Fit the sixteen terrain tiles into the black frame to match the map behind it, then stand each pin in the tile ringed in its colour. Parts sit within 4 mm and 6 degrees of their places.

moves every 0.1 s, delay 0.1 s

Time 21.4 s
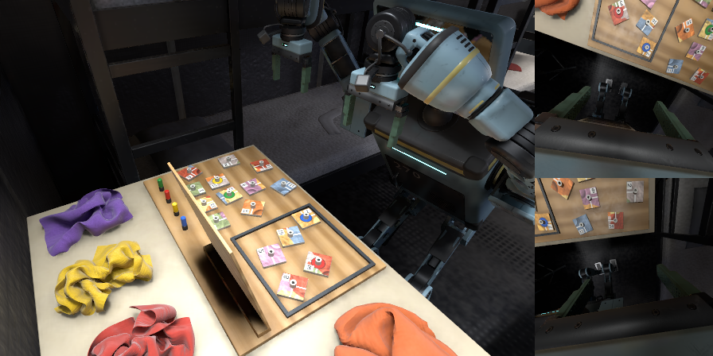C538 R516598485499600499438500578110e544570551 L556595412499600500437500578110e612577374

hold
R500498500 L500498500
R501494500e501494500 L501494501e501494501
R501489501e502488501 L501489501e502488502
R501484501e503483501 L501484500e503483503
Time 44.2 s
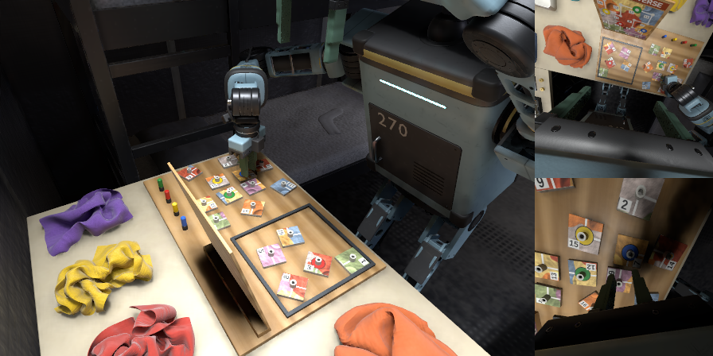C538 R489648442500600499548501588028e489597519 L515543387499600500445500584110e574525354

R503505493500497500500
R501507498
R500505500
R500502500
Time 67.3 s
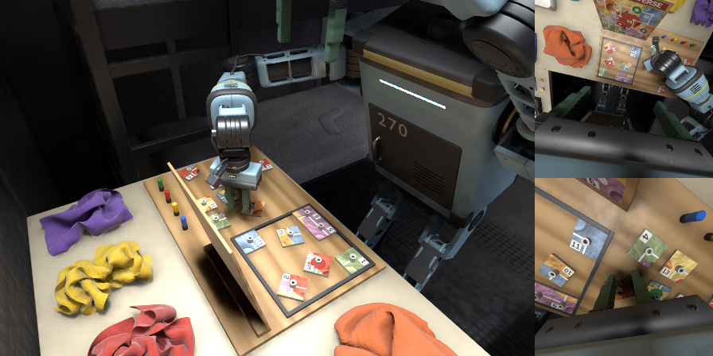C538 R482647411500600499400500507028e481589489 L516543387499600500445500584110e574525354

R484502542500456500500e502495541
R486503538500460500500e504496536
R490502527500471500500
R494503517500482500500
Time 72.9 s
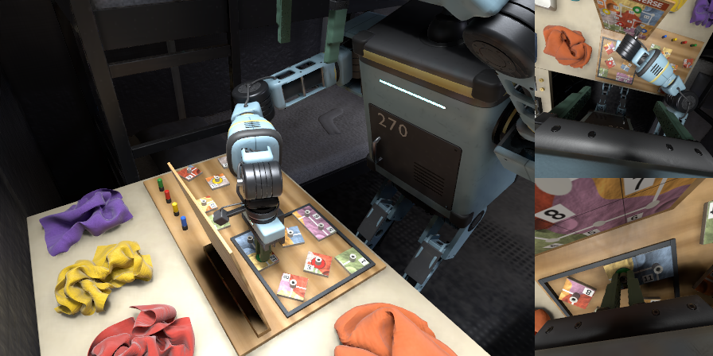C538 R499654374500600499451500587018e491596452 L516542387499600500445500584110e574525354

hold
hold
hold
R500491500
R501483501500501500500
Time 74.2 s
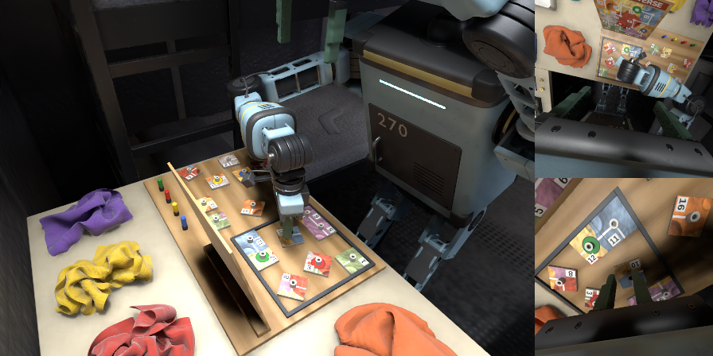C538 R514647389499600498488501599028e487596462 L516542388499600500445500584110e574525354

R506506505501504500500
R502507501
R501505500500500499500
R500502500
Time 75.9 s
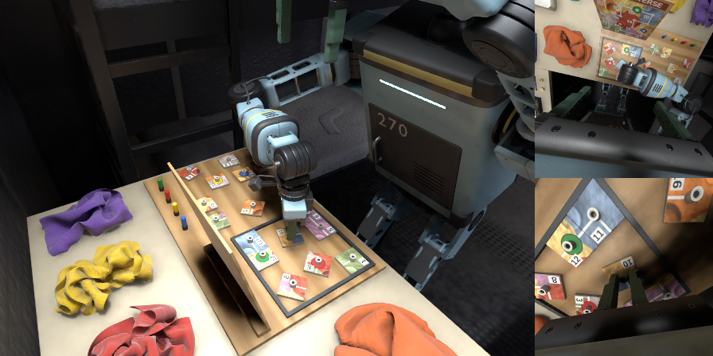C538 R516654391500600499494501600013e488601465 L516542387499600500445500584110e574525354

hold
hold
R500494500
R500487500500499500500
R499484499500495500500
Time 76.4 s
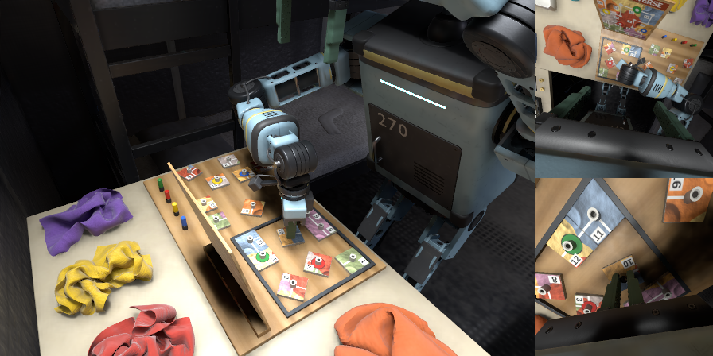C538 R516652391500600499494501600013e487600464 L515543387499600500445500584110e574525354

R499485499500488500500
R498489500500477500500
R496494501500467500500e496489502
R495497502500460500500e496489503
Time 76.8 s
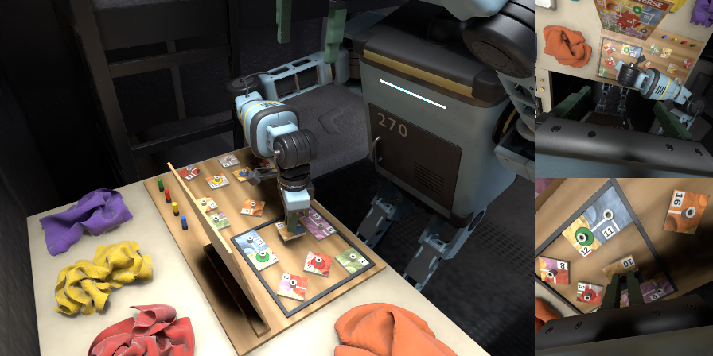C538 R515646391500600499468501595013e486595464 L516542387499600500445500584110e574525354

R494498501500458500500e498492503
R495499501500457500500e498494503
R495500501500457500500e498494503
R495500502500457500500e498494503
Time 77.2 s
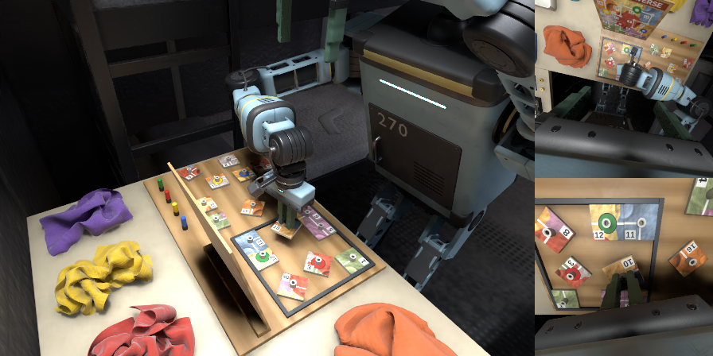C538 R513646392500600499422501563013e485593465 L516542388499600500445500584110e575525354

R495499501500457500500e498494502
R495501501500457500500e498495502
R495500501500457500500
R495499501500456500500
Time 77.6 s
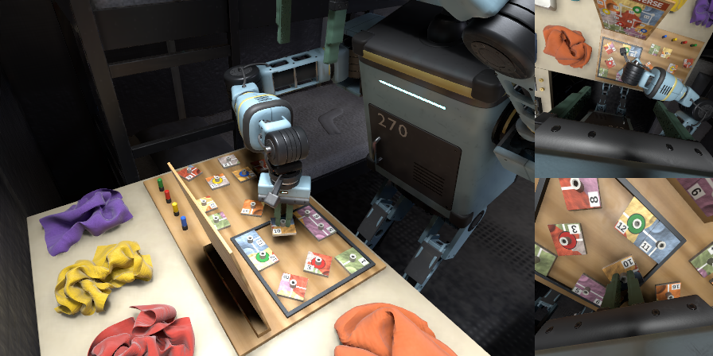C538 R510646392500600499400500494013e484590466 L516543387499600500445500584110e574525354

R495500501500456501500
R494500501500457501500
R495500501500457500500e499493503
R495500501500457500500e499493503
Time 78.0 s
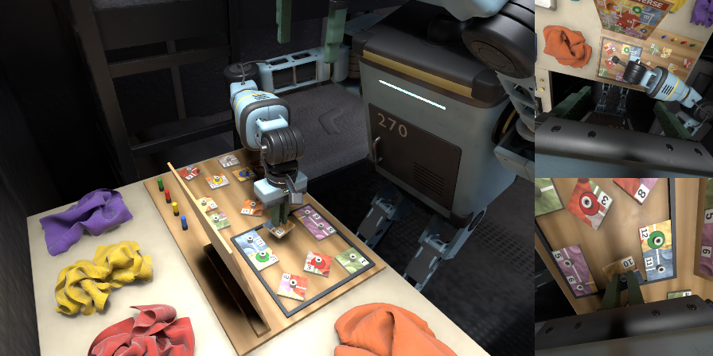C538 R508646393499600499420498440013e484589467 L516542387499600500445500584110e574525354

R495500501499456500500e499495503
R495502502500456500500e498497503
R495500501500457500500e499496502
R495500501500459500500e499497502
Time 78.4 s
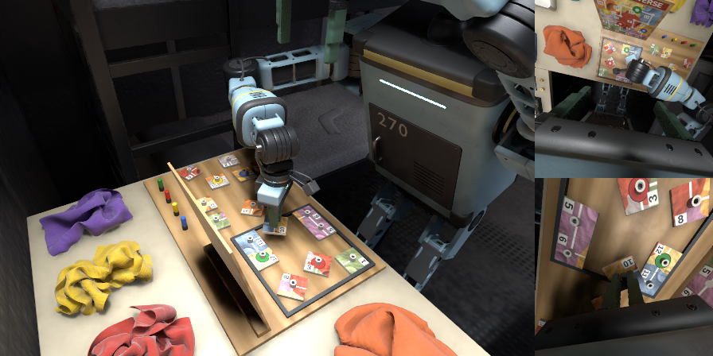C538 R506646393499600498475498403013e483587468 L515543387499600500445500584110e574525354

R495500501500463500500e499497503
R497506501500473500500
R498509500499483501500
R499511501500492500500
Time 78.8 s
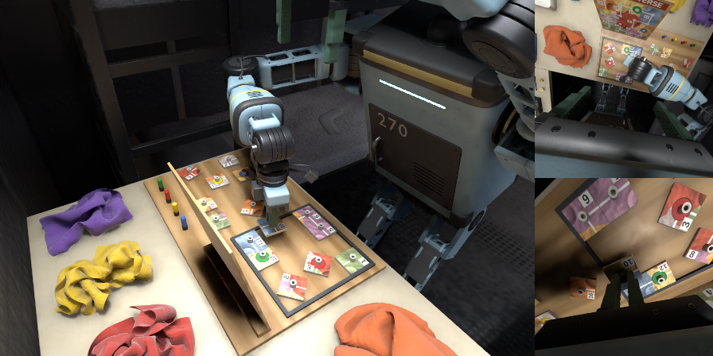C538 R504648393499600498531498405013e483587469 L516542387499600500445500584110e574525354

R500509500
R500505500500500500500
R500502500
R500501500
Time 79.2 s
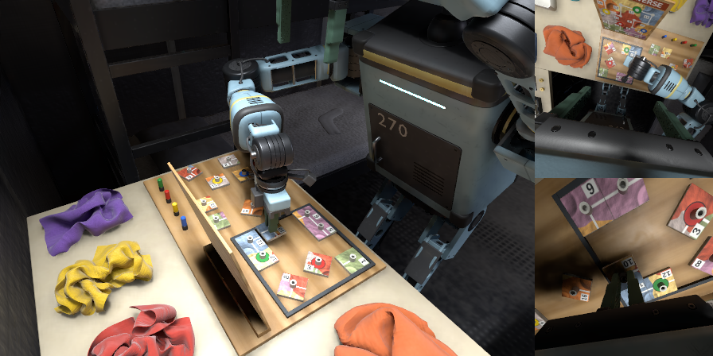C538 R504651394499600498535499406013e483588469 L516543387499600500445500584110e574525354

hold
hold
hold
R500501500
R501503500
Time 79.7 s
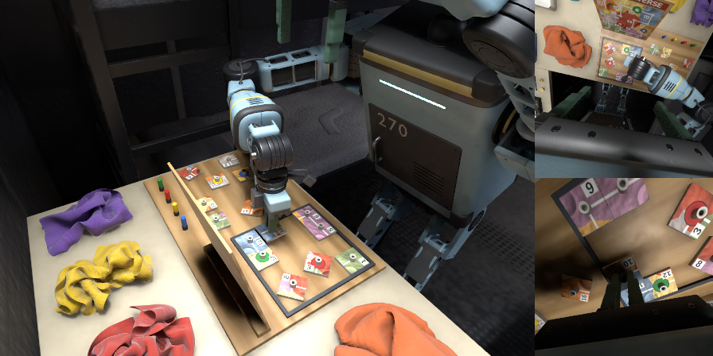C538 R504651394499600498535499406013e483588469 L516542387499600500445500584110e574525354

R501505500
R500505501
R498505501
R496505501
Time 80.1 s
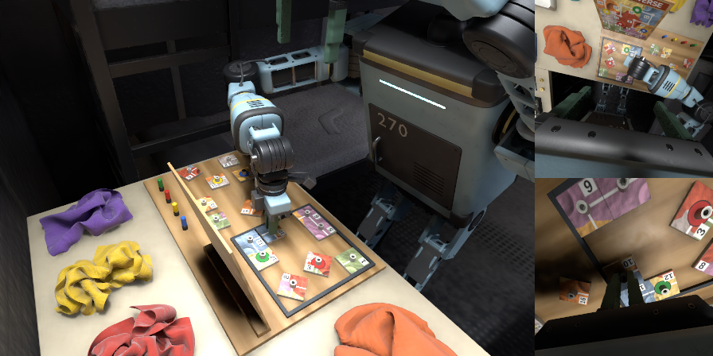C538 R504653394499600498535499406013e484589469 L516543387499600500445500584110e574525354

hold
hold
hold
R499501500500500501516
hold
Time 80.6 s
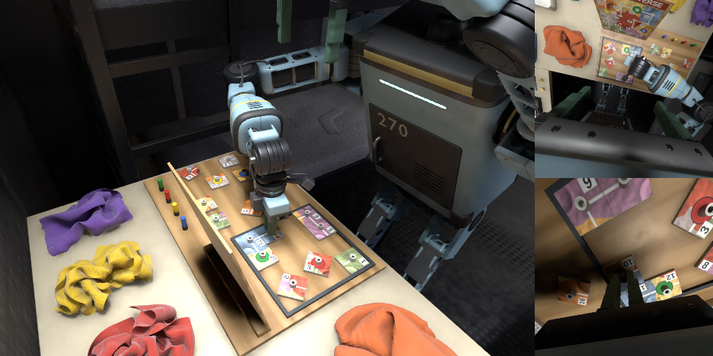C538 R504654394499600498535499406015e484590469 L516542387499600500445500584110e574525354

R500500500500499500500
hold
hold
hold
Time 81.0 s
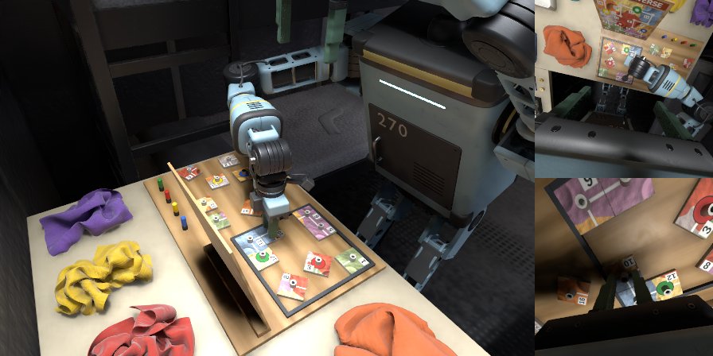C538 R503654394499600498535499407029e484590469 L516542387499600500445500584110e574525354

R500491499
R499483500500501500500
R498484506500506500500
R496489515500513500500
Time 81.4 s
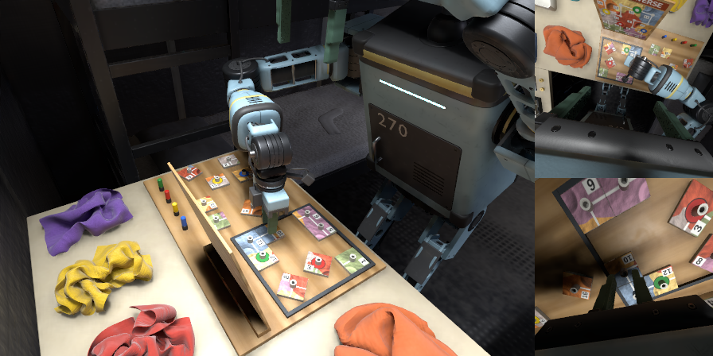C538 R503649395499600498532499405029e483587471 L516542387499600500445500584110e574525354

R491492528500524500500e495494528
R487495540500535499500e495495541
R486497547500542499500
R485498550500545500500
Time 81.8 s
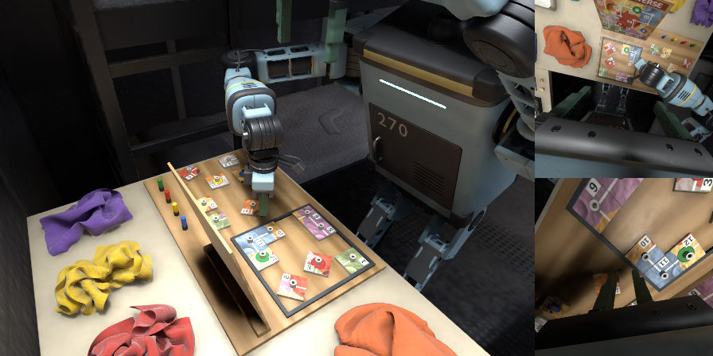C538 R497646411499600498483498401029e481586488 L515543387499600500445500584110e575525354

R485498551501545500500
R485499551501545499500
R485502551500545499500
R484503550500545500500e515496551
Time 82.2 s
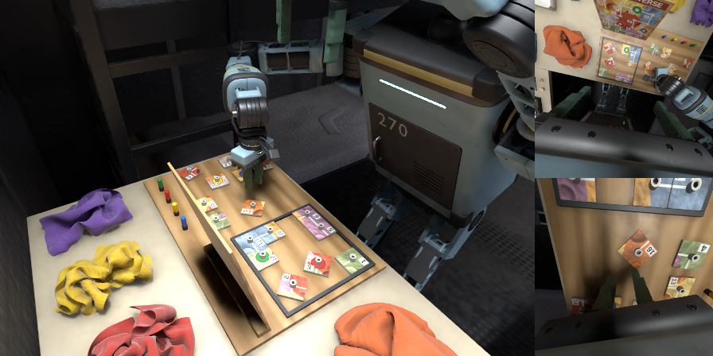C538 R490646433499600498424498435029e484586512 L516543387499600500445500584110e575525354

R485504548500543500500e517494546
R487504544500539499500
R491504532500529499500
R494503519501517500500
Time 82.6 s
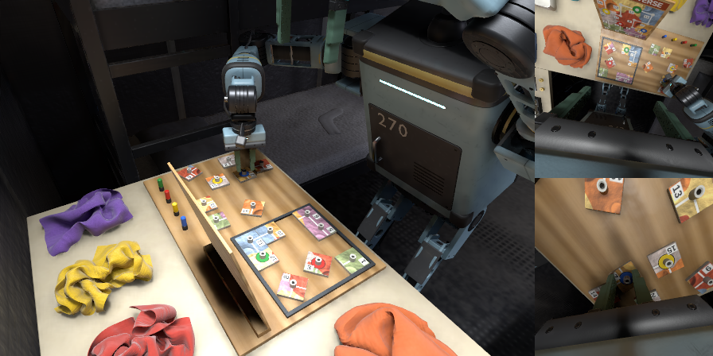C538 R484648452500600498401499487029e491584530 L516542388499600500445500584110e574525354

R497505508501508500500
R499507502
R500505500
R500502499
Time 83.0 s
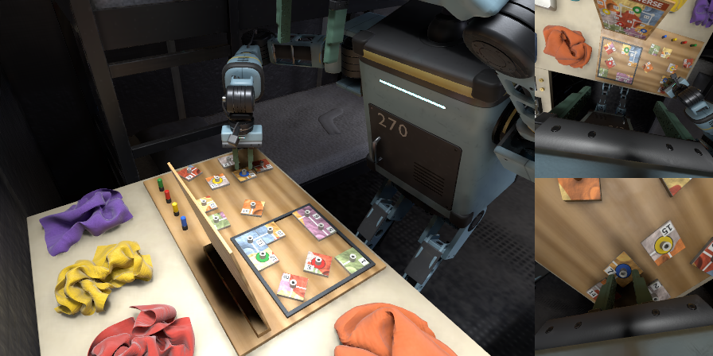C538 R483650454500600499400500494029e492585531 L515543387499600500445500584110e574525354

hold
hold
hold
R500505500
R500509500
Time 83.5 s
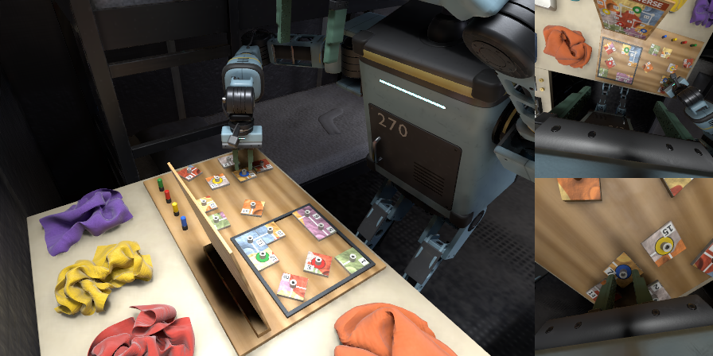C538 R483651454500600499400500494029e492585531 L516542387499600500445500584110e574525354

R500509500
R500507500
hold
R500501500
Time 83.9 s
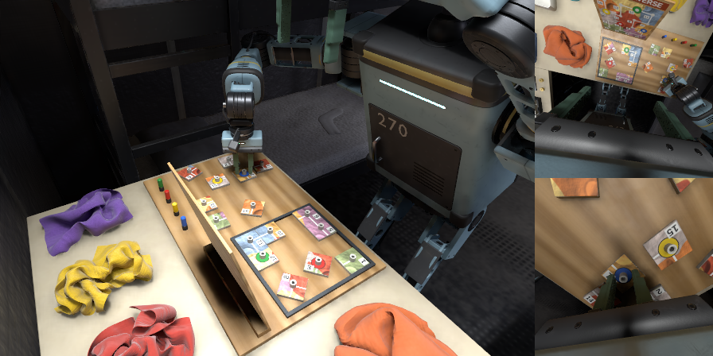C538 R483654454500600499400500494029e492586531 L516543387499600500445500584110e574525354

R500500500500500500478
hold
hold
hold
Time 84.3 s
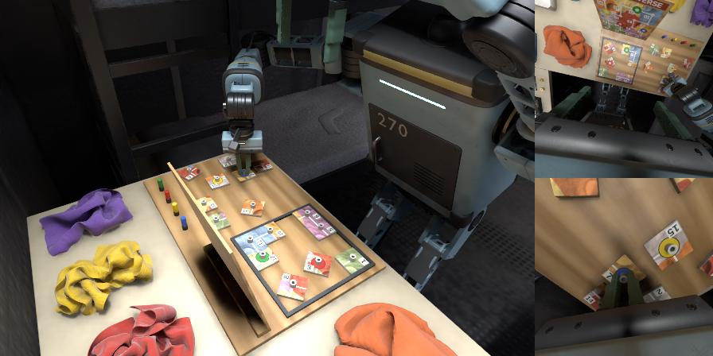C538 R483654454500600499400500494013e492586531 L516542387499600500445500584110e574525354

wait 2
R500493500
R501486499
R504484493
R509486484
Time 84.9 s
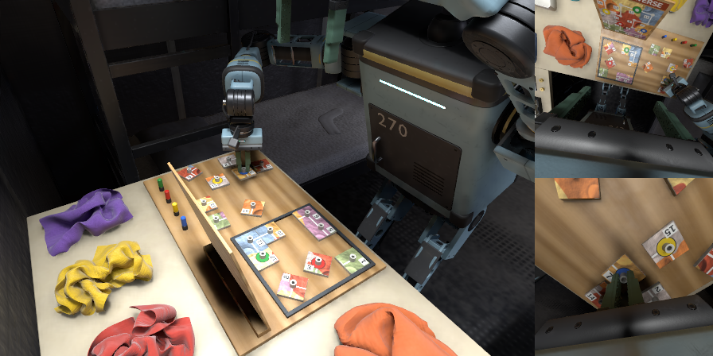C538 R484651453500600499400500494013e492585531 L515542387499600500445500584110e574525354

R518487469
R525489457e481500459
R530492449e480501448
R532496445e482504441
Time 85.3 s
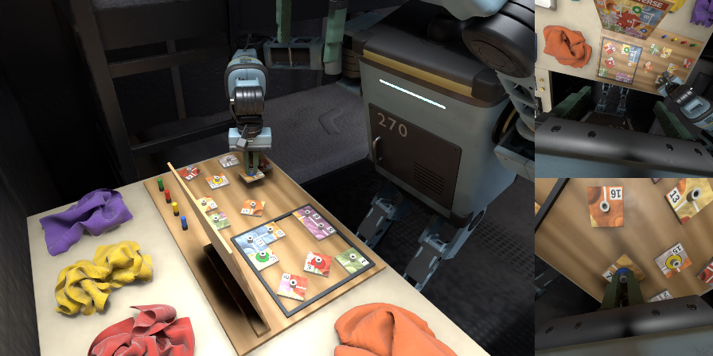C538 R491645441500600499400500494013e487585519 L516542388499600500445500584110e574525354

R532500445e487506437
R531502445e493506437
R530503447e498506439
R529506453
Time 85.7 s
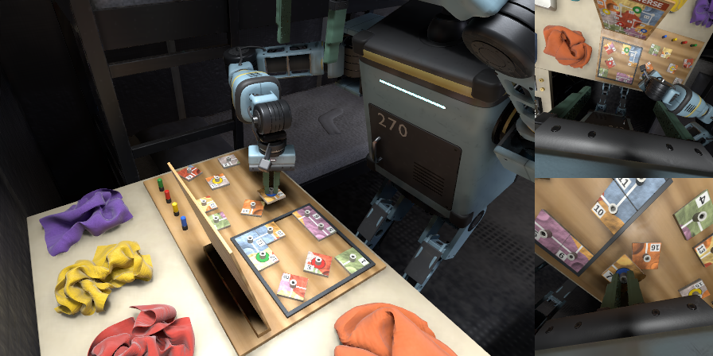C538 R508645414500600499400500494013e481588485 L516542387499600500445500584110e574525354

R521509466
R512510479
R505511492
R501509498
